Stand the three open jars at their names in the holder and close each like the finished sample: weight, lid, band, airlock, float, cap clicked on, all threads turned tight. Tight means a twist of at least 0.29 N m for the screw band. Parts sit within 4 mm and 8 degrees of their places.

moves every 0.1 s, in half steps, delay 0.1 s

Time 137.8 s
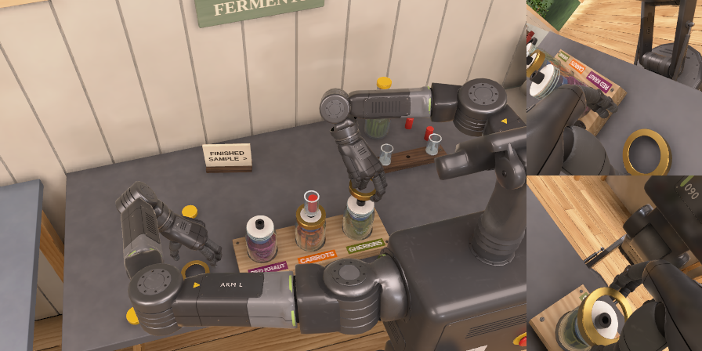C548 R550736448500600501563501423066t515505624i524587625m507586625r490542556l478541551e607680454 L444765417502600501401502516083t515502624i524404626m506403625r490460566l479461560e446697356

R500536490498490500500 L494538501
R503520497 L500518500501498502500
hold
R502498499
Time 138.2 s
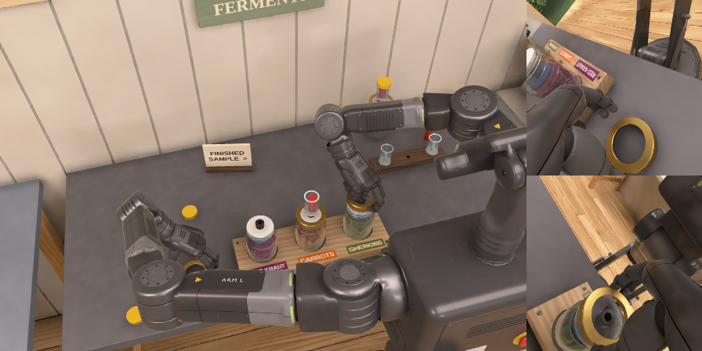C548 R549743446500600500569500428066t515505624i524587625m507586625r490542556l478541551e604684453 L443772418500600500401500515083t515502624i524404626m506403626r490460567l479461560e447699359

L503498497
hold
hold
hold
hold
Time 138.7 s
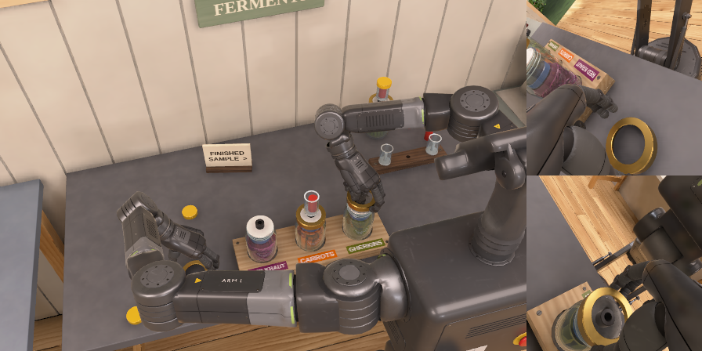C548 R549743446500600500569500428066t515505624i524587625m507586625r490542556l478541551e604684453 L443772417500600501401500515083t515502624i524404626m506404626r490460567l479461560e447699358

R504498499
hold
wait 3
L502502499498500500500
L502506499
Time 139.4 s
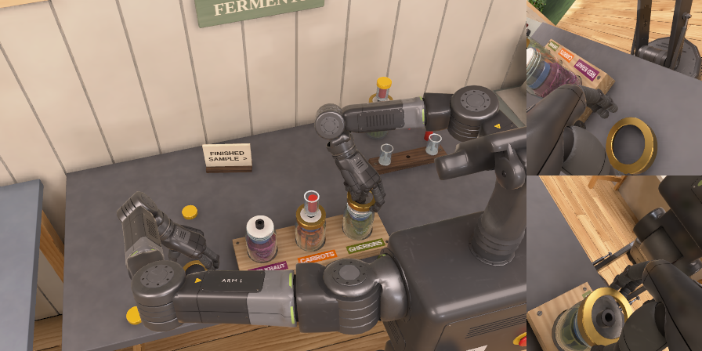C548 R549743446500600500569500428066t515505624i524587625m507586625r490542556l478541551e604684454 L443772417500600501401500515083t515502624i524404626m506404626r490460567l479461560e447699358

L504510499
L504508499
L502508500
L502508500
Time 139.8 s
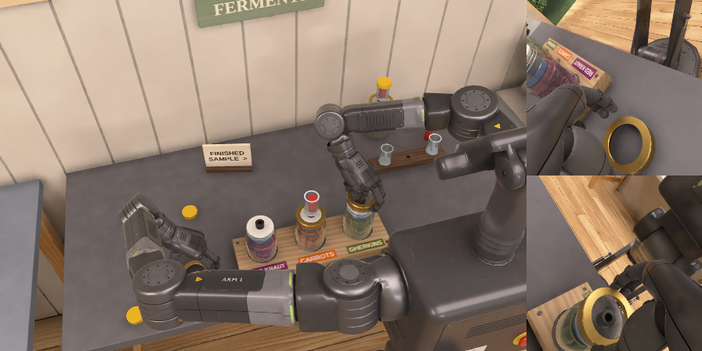C548 R549743446500600500569500428066t515505624i524587625m507586625r490542556l478541551e604684454 L443774417500600500401500515083t515502624i524404626m506404626r490460567l479461560e447700359

L502508499
L503508497
R500500498 L503508497
R501504496501500502500 L502508499t500497500i500502500m500502500
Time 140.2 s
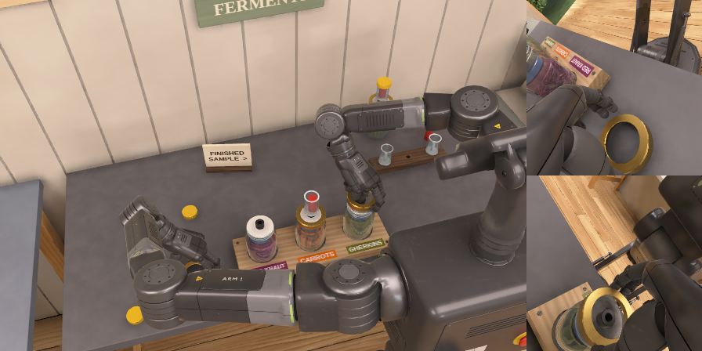C548 R549743446500600500569500428066t515505624i524587625m507586625r490542556l478541551e604684454 L443776417500600500401500515083t515502624i524404625m506404626r490460567l479461560e447700360

R501508496 L502508499t500495500i500504500m500504500
R502508499 L502506499t500495500i500504500
R502508499e498520500 L502504499t500495500i500504500m500504500
R502506499e498522500 Lt500495500i500505500m500505500
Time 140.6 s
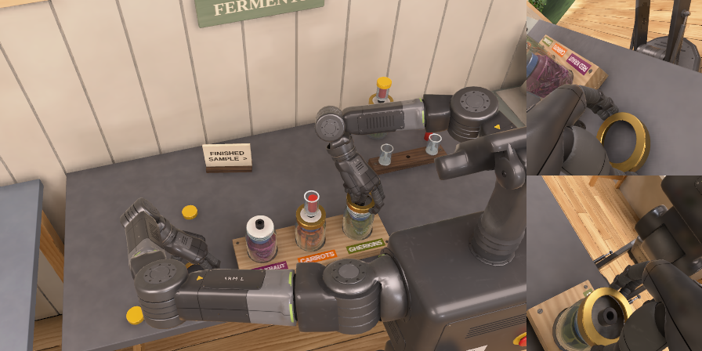C548 R549744446500600501569501428066t515505624i524587625m507586625r490542556l478541551e604685454 L443778417500600500401500515075t515497624i524408625m506407626r490460567l479461560e447701361

R502508499e496520499 Lt500495500
R502510499 Lt500501500i500499500m500505500
R502498499 Lt500496500i500502500m500501499r500500499
Lt501487500i500506500m500505499r500500497l500500498
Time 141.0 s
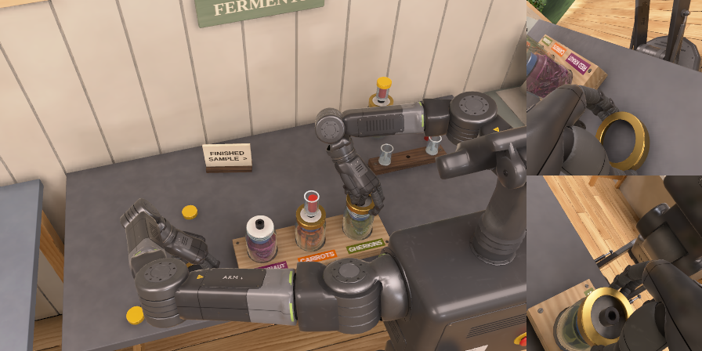C548 R549746446500600501569501428066t515505624i524587625m507586625r490542556l478541551e604689454 L443779417500600500401500515070t515495624i524410625m506411626r490460567l479461560e447701361

Lt501478499i499510500m500508499l501500497
Lt501477498i499511500m500510499r500500497
Lt501477498i499512500m500512499r500500497l501499497
Li499513500r500500497
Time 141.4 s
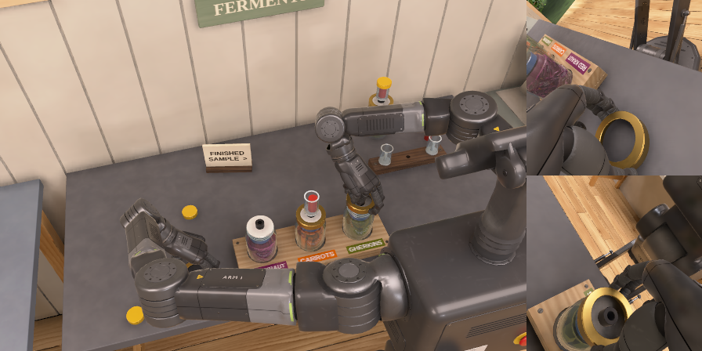C548 R549745446500600501569501428066t515505624i524587625m507586625r490542556l478541551e604688454 L443779417500600500401500515067t515493624i524411625m506411625r490460563l479461557e447701361

Lr500500497l500500498
R502500499 Lr500500497l500500498
R502506499498500500500
R502510499 Li499512500r500499497l500499498
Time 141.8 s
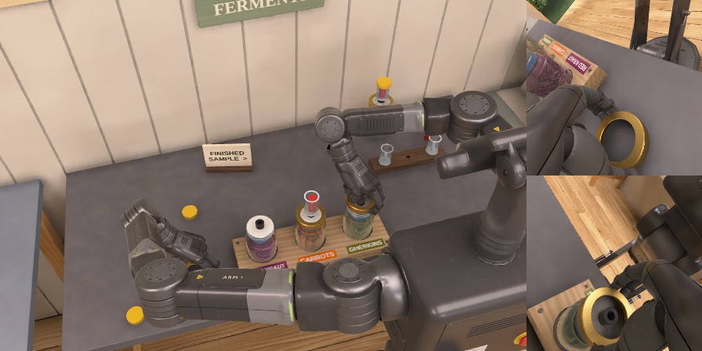C548 R549745446499600501569501428066t515505624i524587625m507586625r490542556l478541551e604688454 L443779417500600500401500515067t515493624i524412625m506412625r490460560l479460554e447701361

R502510499
R502498499
Lr500499499l500499498
hold
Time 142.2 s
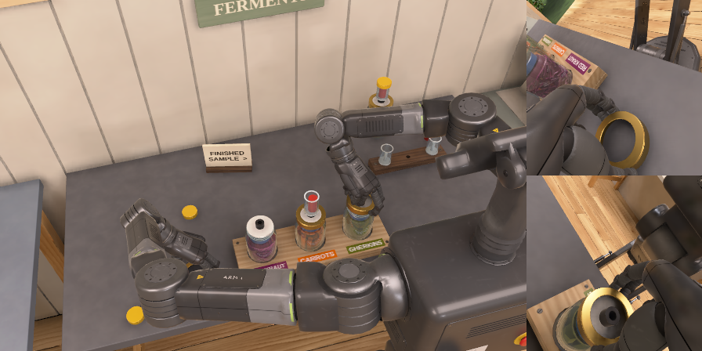C548 R549746446500600500569500428066t515505624i524587625m506586625r490542556l478541551e604689454 L443779417500600500401500515067t515493624i524412625m506411625r490459557l479459553e447701361

hold
Lr499499499
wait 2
R502494499
R502490499
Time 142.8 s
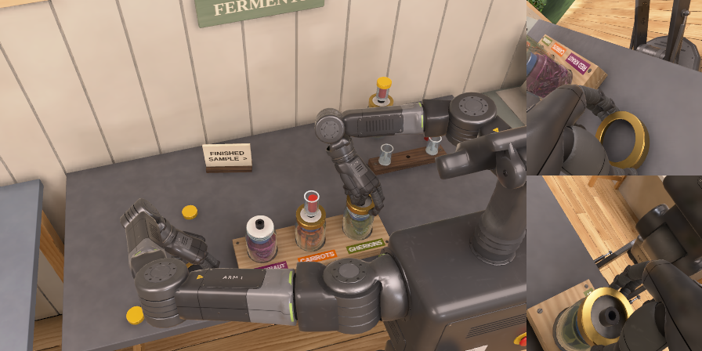C548 R549746446500600500569500428066t515505624i524587625m506586625r490542556l478541551e604689454 L443779417500600500401500515067t515493624i524412625m506411625r490458556l478458551e447701361

R502486499
R502486499
R503490497
R503494497
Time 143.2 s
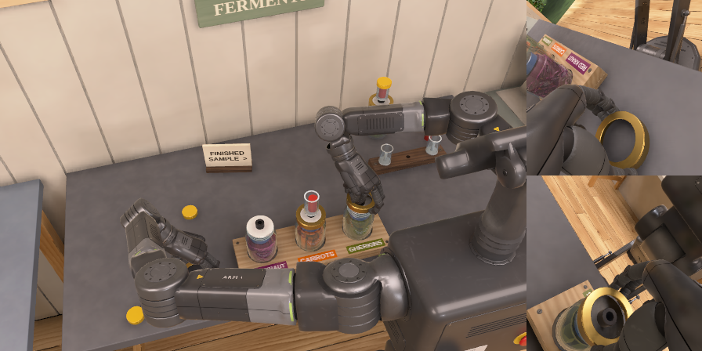C548 R549744446500600500569500428066t515505624i524587625m506586625r490542556l478541551e604688454 L443779417500600500401500515067t515493624i524412625m506411625r490458556l478458551e447701361

hold
hold
R502498499500500498500
R501502496503500495500
R499504496506500493500
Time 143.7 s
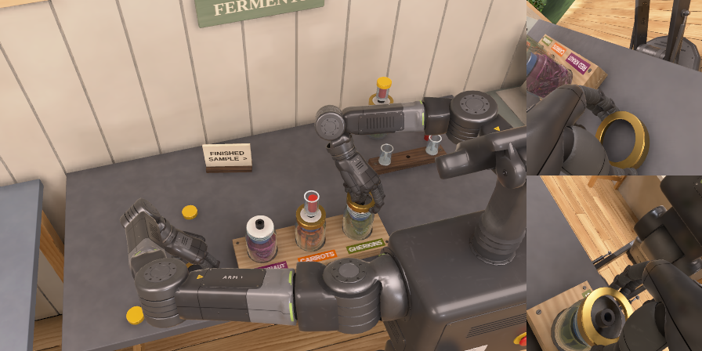C548 R549743446500600500569500428066t515505624i524587625m506586625r490542556l478541551e604688454 L443779417500600500401500515067t515493624i524412625m506411625r490458556l478458551e447701361

R499508496
R500508498
R502510499
R504508499
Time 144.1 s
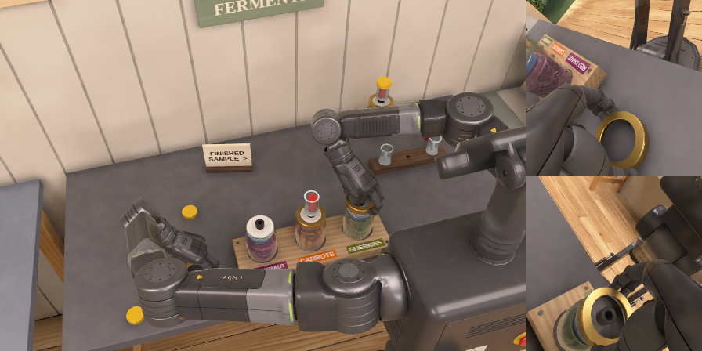C548 R549745446503600502569499428066t515505624i524587625m506586625r490542556l478541551e602689453 L443779417500600500401500515067t515493624i524412625m506411625r490458556l478458551e447701361

R504508499
R502506499
R502502499
hold
